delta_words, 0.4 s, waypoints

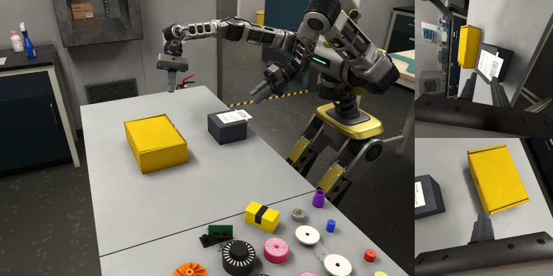R -145 453 1126, -7 85 -53, -93 -24 -27, 0. L 167 485 1112, -81 50 -32, 46 87 18, 30. Base. Camera 623, -1 51 86, 100 2 0

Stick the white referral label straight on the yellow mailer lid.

R right 0 L left 2 down 49 near 2 tipaway 0 B500500500
